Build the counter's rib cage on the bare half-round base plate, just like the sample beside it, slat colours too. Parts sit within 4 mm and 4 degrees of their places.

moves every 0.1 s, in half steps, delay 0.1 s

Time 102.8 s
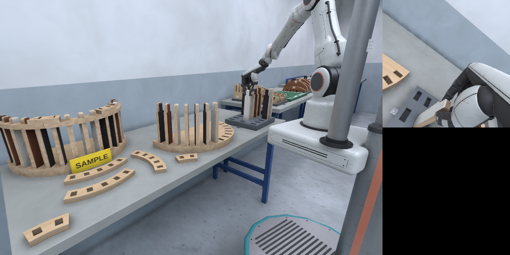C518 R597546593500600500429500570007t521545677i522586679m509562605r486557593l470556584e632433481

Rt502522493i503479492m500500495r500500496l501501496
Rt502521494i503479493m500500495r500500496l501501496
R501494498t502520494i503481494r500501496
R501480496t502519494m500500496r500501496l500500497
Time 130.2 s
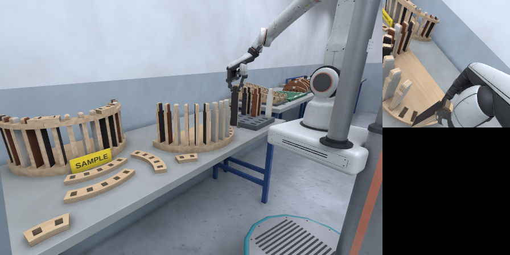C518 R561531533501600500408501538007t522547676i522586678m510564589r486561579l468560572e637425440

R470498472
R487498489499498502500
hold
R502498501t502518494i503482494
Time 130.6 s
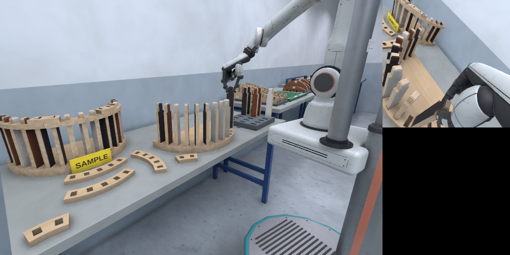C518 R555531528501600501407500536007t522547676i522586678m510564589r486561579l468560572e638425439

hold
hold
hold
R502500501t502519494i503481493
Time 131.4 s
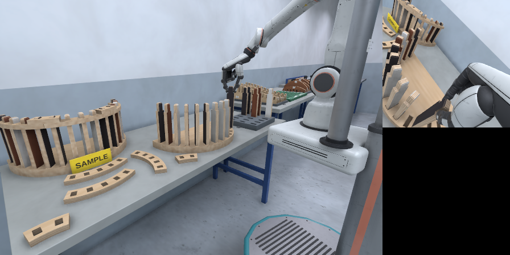C518 R555531528500600500407500536007t522547676i522586678m510564589r486561579l468560572e638425439

hold
R501498496
R499502491
R497506484
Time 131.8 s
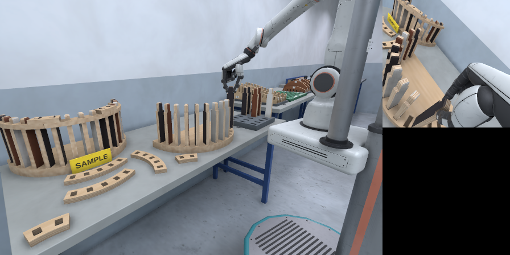C518 R555531528500600500407500536006t522547676i522586678m510564589r486561579l468560572e638425439

R496510482
R496512482499498502500
R498516482
R499516487
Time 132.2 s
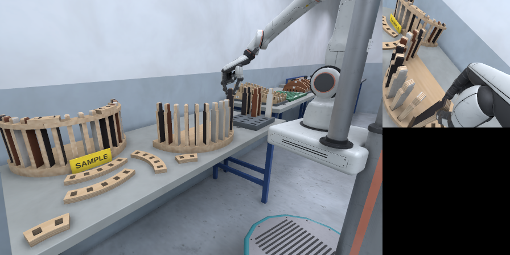C518 R554534524499600500406499535006t522547676i522586678m510564589r486561579l468560572e639425438

R499514491
R500514496
R501514498
R501514498
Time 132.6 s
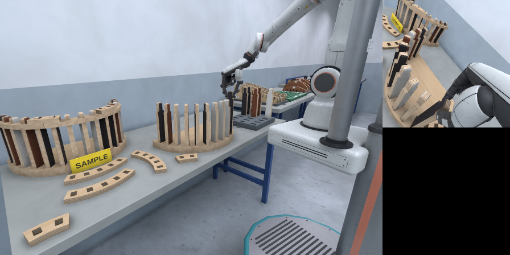C518 R553538522499600500406499535006t522547676i522586678m510564589r486561579l468560572e638425439

R502512501
R502514501502500501500
R503522499
R503524497
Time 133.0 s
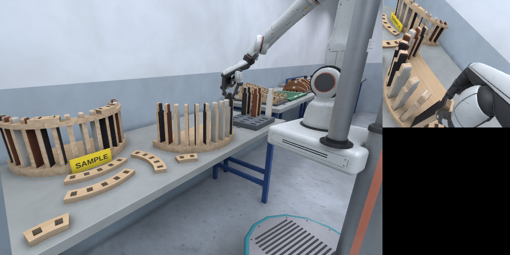C518 R553539523499600501406498535006t522548676i522587678m510564589r486561579l468560572e638425440

Rt502524492i504475491
R505516498t502524492i504473490
hold
Ri505473490
R503510497
R503500497
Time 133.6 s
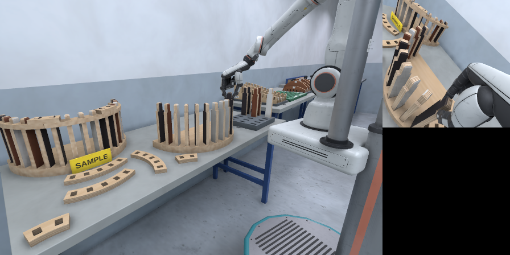C518 R553540522499600501406498535006t521549675i522588678m510564589r486561579l468560572e637425440

R503486497
R504468500
R505460508
R507468520i503475491
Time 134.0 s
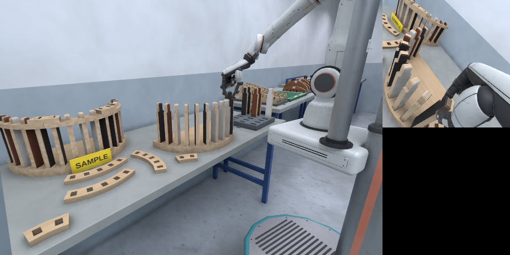C518 R553537522499600501406499535006t521548676i523587678m510564589r486561579l468560572e639425438

R510476525
R511486523t503523492
R507492515
R504496508
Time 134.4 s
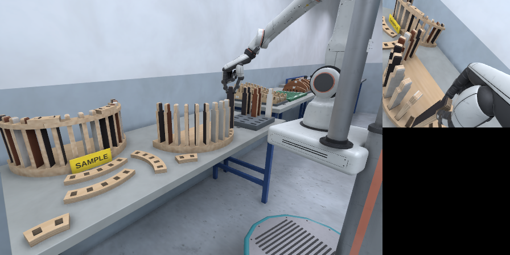C518 R555532527499600501406499535006t521548676i522587678m510564589r486561579l468560572e638425438

hold
hold
hold
R500502494
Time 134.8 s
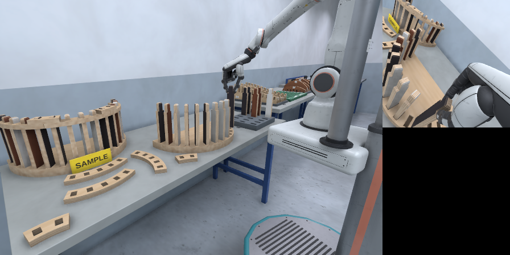C518 R555532528499600501406499535006t522548676i522587678m510564589r486561579l468560572e638425439

R498506489501500503500
R496510483
R496514483501500503500
R497516486
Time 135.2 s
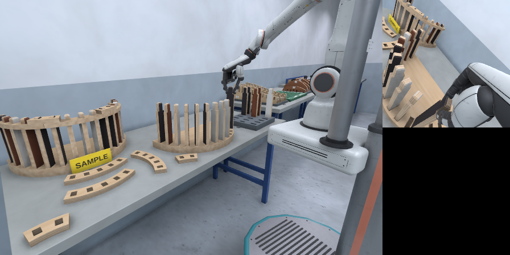C518 R555533526498600501406498535006t522548676i522587678m510564589r486561579l468560572e639425438

R497520486499500502500
R497518490
R500518494501500503500
R501518496
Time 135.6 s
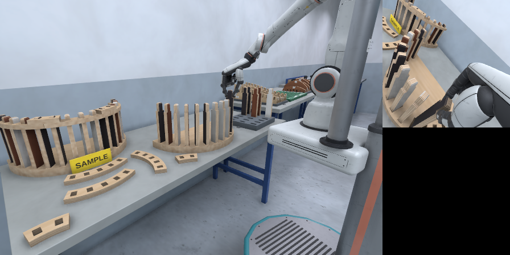C518 R553537523497600501406497535006t522548676i522587678m510564589r486561579l468560572e639425438

R501516498
R500514500
R502514501
R502516501
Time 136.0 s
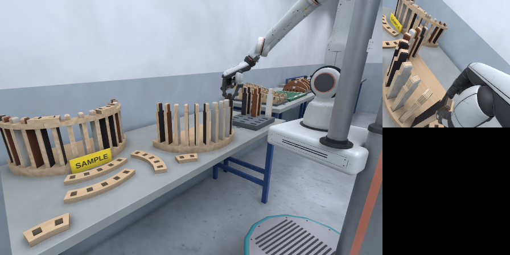C518 R553541522496600502406496535006t522548676i522587678m510564589r486561579l468560572e638425440

R502516501
R502510501
hold
hold
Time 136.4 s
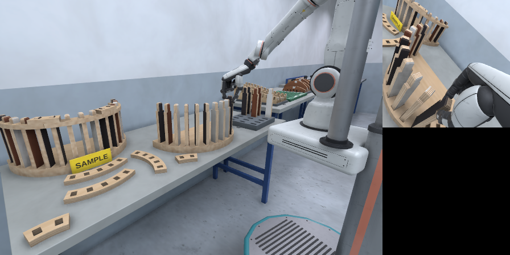C518 R553545523496600502406496535006t522548676i522587678m510564589r486561579l468560572e636425442

R503508499
R503518499t502517495i503482494
R500518500t501506498i501494498
R500510500t500499500i500501500
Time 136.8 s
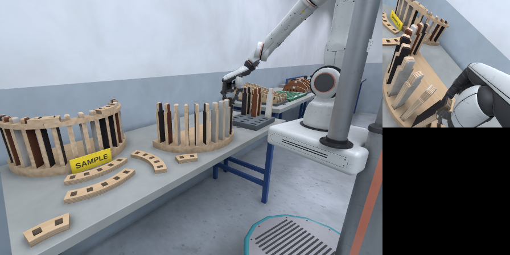C518 R553547522496600502406496535006t522548676i522587678m510564589r486561579l468560572e636425443

R503506499t500499500i500501500
R503506499t500498500i500501500
Rt500497500i500501500
Rt500492501i500505500m500499502r500499502l500499502
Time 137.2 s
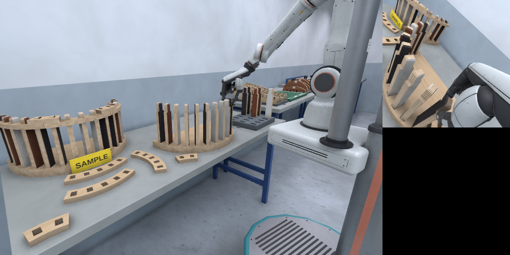C518 R553548523496600502406496535008t521548675i522590678m510564589r486561579l468560572e635425444

Rt500486501i499510500m499501505l501496504
Rt500486501i499511500m499500507r500497508l501498506
Rt500493501i499509500m500496508r500498506l501498508
Rt500499500i500501500m500498509r500496506
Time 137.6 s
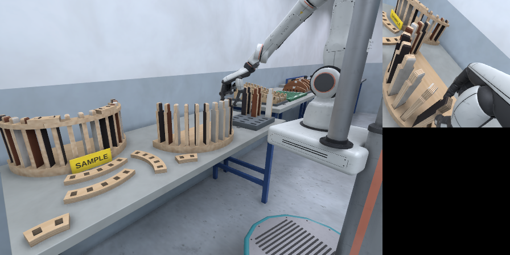C518 R553549523496600502406496535025t521535676i521599678m509564594r486559583l469557576e635425444

Rt500502500i500497500m500499507r500498505l501499506
Rm500502505
Rm500500503r500500503
Rr500501502
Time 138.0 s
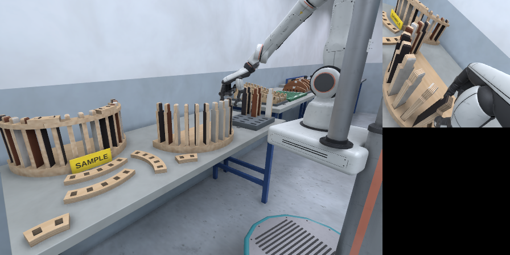C518 R553549523496600502406496535025t521534676i521600678m509562603r486556591l469556584e635425444

Ri500499500r500501502
Rr500501502
hold
R502494501
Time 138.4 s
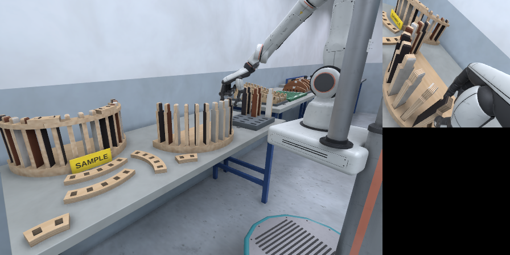C518 R553549523496600502406496535025t521534677i521599678m509561605r486557593l470556584e635425444

R503482499
R501464498
R501444498
R503434503
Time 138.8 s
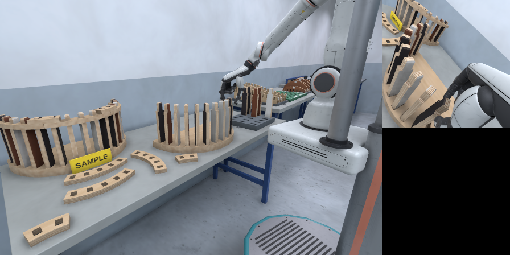C518 R553545522496600502406496535024t521534677i521599678m509561605r486557594l470556584e637425441

R510440514
R517458530498502499500
R523480553498506499500
R532494574498508499500
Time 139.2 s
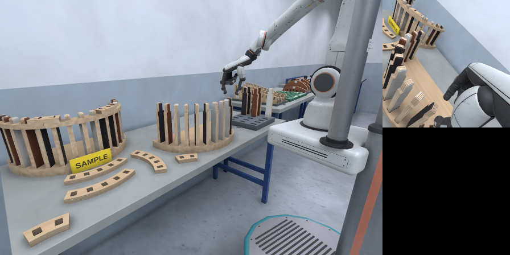C518 R555532526496600502407495536024t521534677i521599678m509561605r486557594l470556584e639425437

R540502586499510497500
R543502591501512498500
R545500592501512498500
R545500592501512498500
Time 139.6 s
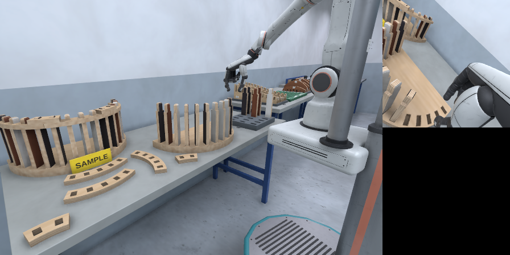C518 R563532544497600501409497542024t521534677i521599678m509561605r486557594l470556584e634425447

R544500593503510499500
R544502593503510499500
R543500591501512498500
R543500591501512498500
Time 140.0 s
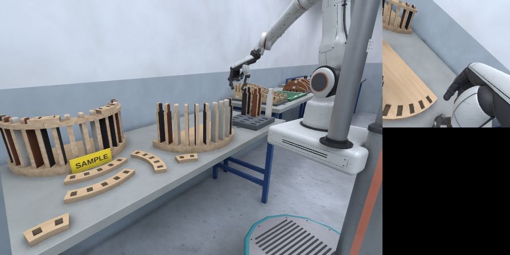C518 R573533565497600500413498550024t521534677i521599678m509561605r486557594l470556584e631427460

R544500593503512499500
R545500592503512499500
R545500592503512499500
R544500593503512499500
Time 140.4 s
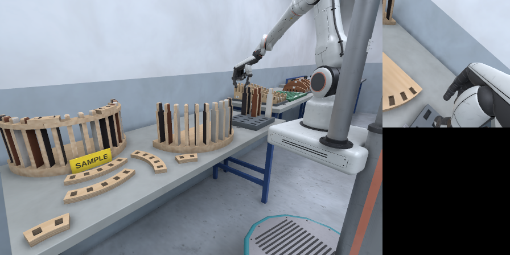C518 R583533585498600500418499557024t521534677i521599678m509561605r486557594l470556584e630431475

R542500593503510499500
R542498593503510499500
R543498589503512499500
R542498588503512499500
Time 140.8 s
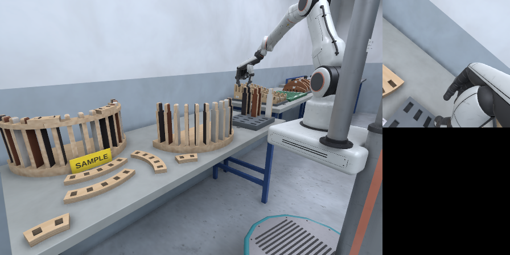C518 R592534606499600499423500563024t521534677i521599678m509561605r486557594l470556584e631438490

R536500580503510499500
R529500564503508499500
R521498546503506499500
R513496528
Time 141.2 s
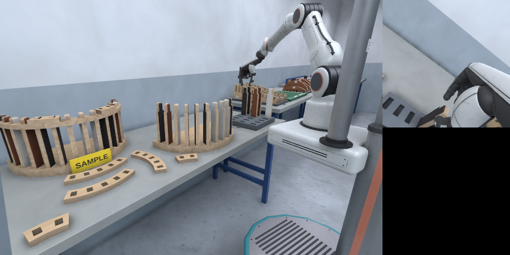C518 R601535623500600499428501569024t521534677i521599678m509561605r486557594l470556584e633448503

R505498510
R499496502
hold
hold
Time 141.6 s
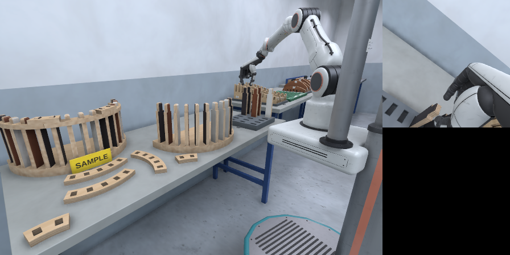C518 R603535628500600499429500570024t521534677i521599678m509561605r486557594l470556584e634450506

hold
hold
R500496496
R498496495
hold
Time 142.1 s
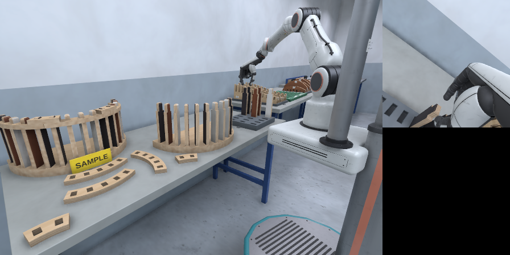C518 R602534627500600500429500570024t521534677i521599678m509561605r486557594l470556584e634450505

hold
hold
R500512500500502500500t500503500i500496500
R498528499t501506499i501493499r500500499
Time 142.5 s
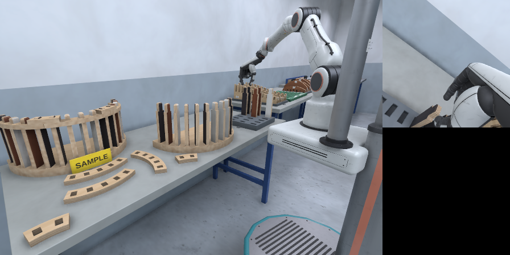C518 R602534627500600500429500570024t521534677i521599678m509561605r486557594l470556584e633450505

R498540499t500501500i500498500r499500500
R501544498t500503499i500496499
R501540498t500510498i501489497m500500497r500501497l501500497
R501528498t500503500i500496500m500500501r501500500l501500500
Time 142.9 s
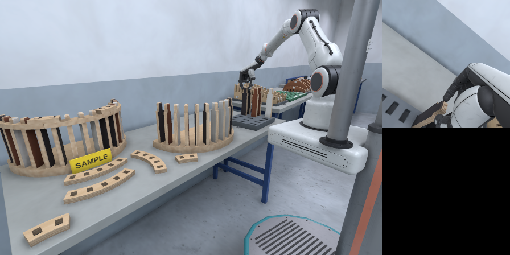C518 R602544627500600499429501571017t522539676i522594678m509561605r485557593l470556584e633452507

R501514498t500505501i500494501r500500501
Rt500499501i500502501m499501502
Rt501514497i502487496m500501497r500501497l500500498
Rt502525492i504477491m500499495r500500496l500500496
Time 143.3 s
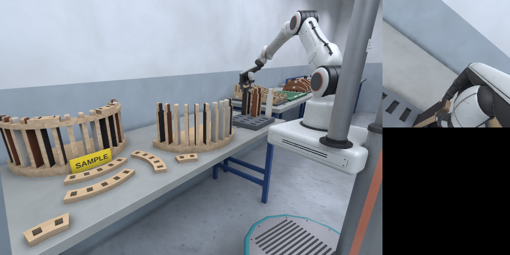C518 R602547628500600500429500571010t522544676i523588678m509562605r486557594l470556584e633453508

Rt502526491i503475491m500500495r500500496l501500496
Rm500500495r500500496l501501496
Rm500500495r500500496l501501496
Rm500500496r500501496
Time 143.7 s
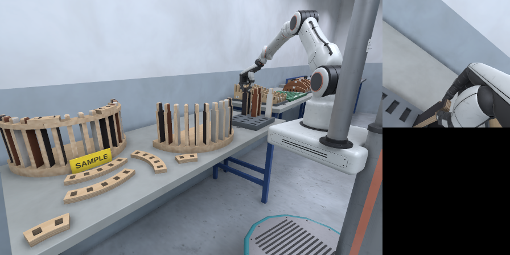C518 R602547628500600500429500571006t522547675i522586677m509562599r486557588l470556579e633453508

R501494498i504476491m500500496r500501496l500501497
R501480498m500500496r500501496l500501497
R500464496m500500496r499501496l500501497
R500442494m500500496l500501497
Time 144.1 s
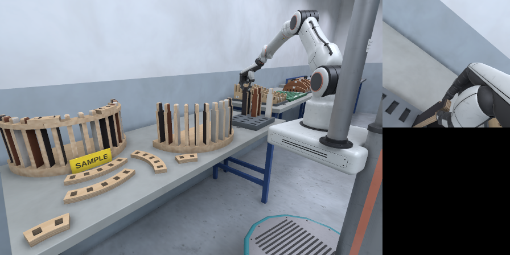C518 R602544628500600500429500571006t522547675i522586677m509562593r486558583l470558575e633452508

R499428491500498500500m500501497r499502498l500501498
R491434479500496500500
R482458461500494500500
R469480439500488500500m500501499r500502499
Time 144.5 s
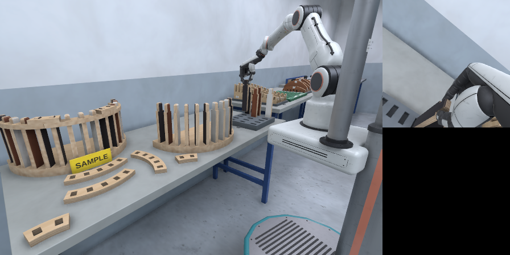C518 R601531625500600500428500569006t522547675i522586677m509563590r485560580l469559573e633448503

R461492421500484500500
R457500411498482499500
R452500405498480499500
R452500405497480501500
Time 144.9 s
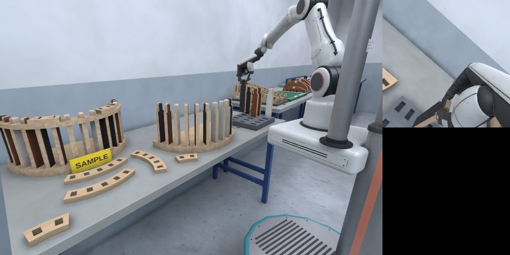C518 R592530608500600501420500560006t522547675i522586677m510564589r486561580l469559572e631440492

R451500403497480501500
R453502403498480499500
R451502403498480499500
R451500403497480501500
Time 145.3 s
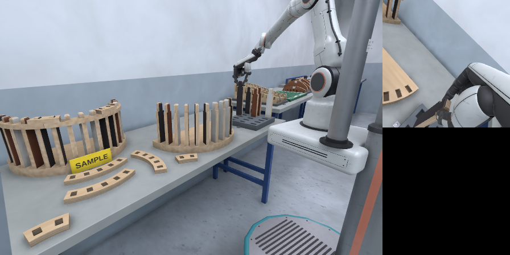C518 R581531587500600501412500547006t522547675i522586677m510564589r486561580l469559572e630433479

R451500403497480501500
R451500403497480501500
R453500403497480501500
R453500403497478501500
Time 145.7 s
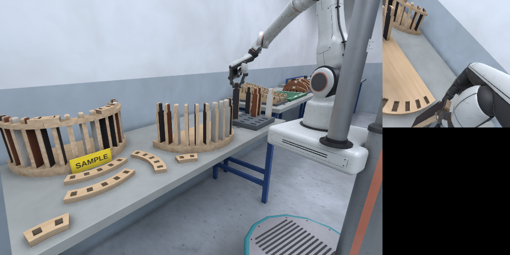C518 R570531566500600502406500534006t522547675i522586677m510564589r486561580l469559572e629428466

R454500406497480501500
R458500414496482500500
R464500426496484500500
R473500447497488501500
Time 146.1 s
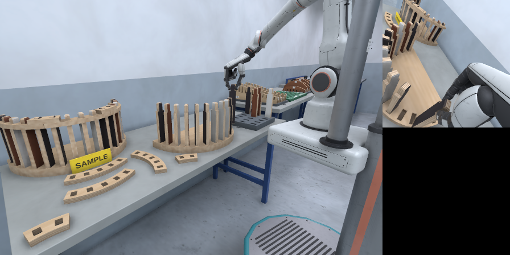C518 R561531546500600501402500520006t522547675i522586677m510564589r486561580l469559572e630426456

R483500466
R493500485497496501500
R500498496
hold
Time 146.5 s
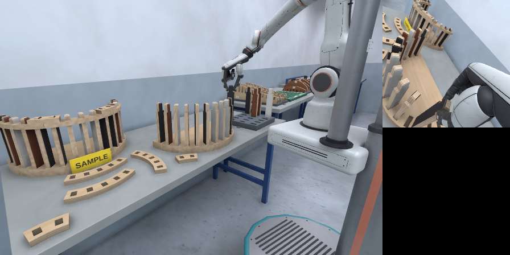C518 R557531540500600500401500515006t522547675i522586677m510564589r486561580l469559572e631425453

hold
hold
hold
R504498501
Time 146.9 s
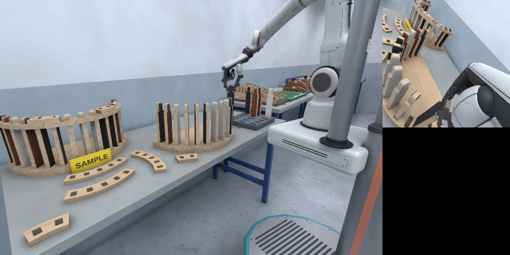C518 R557531540500600500401500515006t522547675i522586677m510564589r486561580l469559572e631425453

hold
hold
hold
R500502494
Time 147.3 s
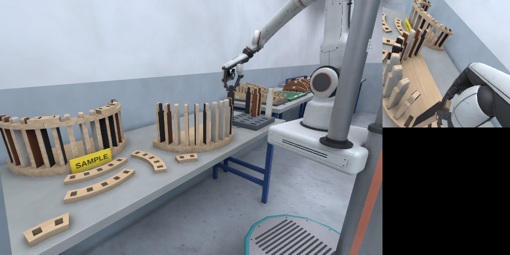C518 R558531540500600500401500515006t522547675i522586677m510564589r486561580l469559572e631426453

R500506487
R499508480
R500512478501502503500
R499514480
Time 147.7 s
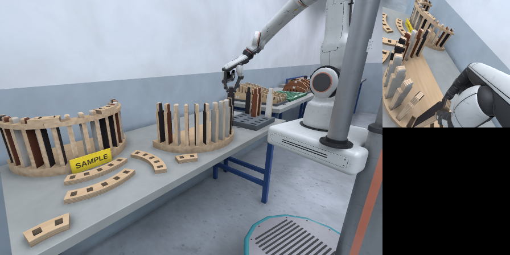C518 R557533537500600500401500515006t522547675i522586677m510564589r486561580l469559572e631425452

R500516483
R499514487
R501514492
R501514496
